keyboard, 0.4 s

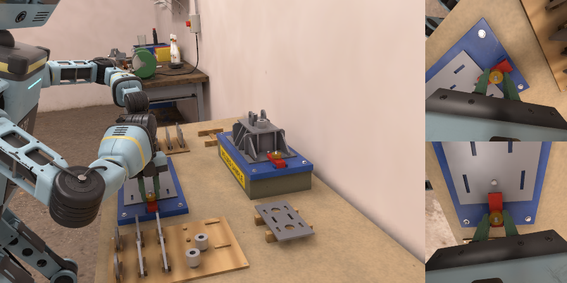R -215 488 948, 0 100 0, 92 0 39, 28. L -292 489 1269, 0 100 0, 59 0 81, 28. Base. Camera 536, -2 33 94, 100 7 0

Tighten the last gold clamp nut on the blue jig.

R> q1 z14 L> q1 z14
